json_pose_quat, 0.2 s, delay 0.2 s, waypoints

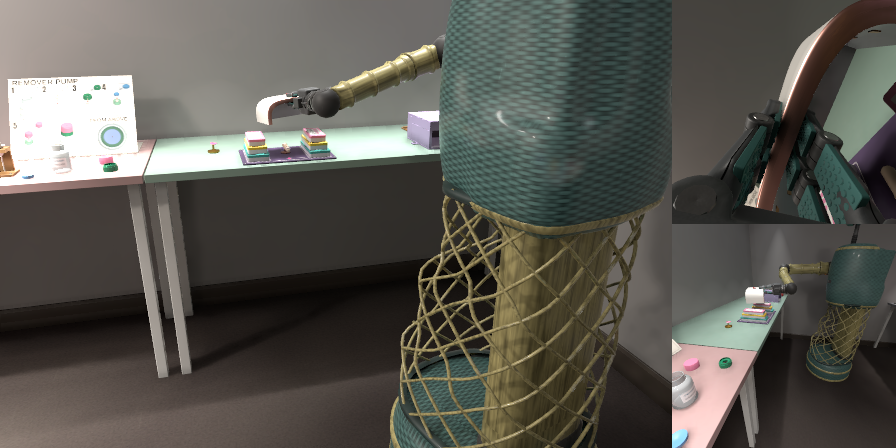R 831 180 997, 100 -2 -5, -6 -6 -100, 16. Base. Camera -811 949 1233, 81 -46 -36, -49 -87 -1
{"arm": {"position": [0.831, 0.180, 0.997], "rotation": [0.464, -0.524, 0.503, -0.507], "gripper": 0.016}, "base": [0.000, 0.000, 0.000]}

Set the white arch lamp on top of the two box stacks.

{"arm": {"position": [0.824, 0.206, 0.985], "rotation": [0.445, -0.466, 0.538, -0.544], "gripper": 0.007}, "base": [0.000, 0.000, 0.001]}
